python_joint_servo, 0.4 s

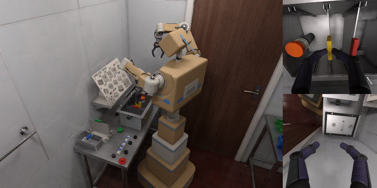R joints 143 17 -137 80 -75 53 113, 427 -281 506, 0 0 -100, 91 42 0, 55, tips 0 -36 146, 0 35 146. L joints 100 -5 -129 99 -51 1 122, 342 85 177, 6 2 -100, -36 93 -1, 8, tips 0 12 146, 0 -12 146. Torso joints 645. Base. Camera -631 1056 1173, 58 -60 -55, -72 -69 0
right.servo_j([2.498, 0.301, -2.393, 1.399, -1.317, 0.922, 1.978])
right.gripper.move(0.055)
right.move_thumb(0.000, -0.036, 0.146)
right.move_index(0.000, 0.035, 0.146)
left.servo_j([1.749, -0.083, -2.260, 1.720, -0.883, 0.015, 2.131])
left.gripper.move(0.008)
left.move_thumb(0.000, 0.012, 0.146)
left.move_index(0.000, -0.012, 0.146)
torso.move(0.645)
base.move(0.000, 0.000, 0.000)

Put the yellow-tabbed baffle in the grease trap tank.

left.servo_j([1.748, -0.083, -2.261, 1.719, -0.883, 0.013, 2.132])
left.gripper.move(0.030)
left.move_thumb(0.000, 0.024, 0.146)
left.move_index(0.000, -0.024, 0.146)
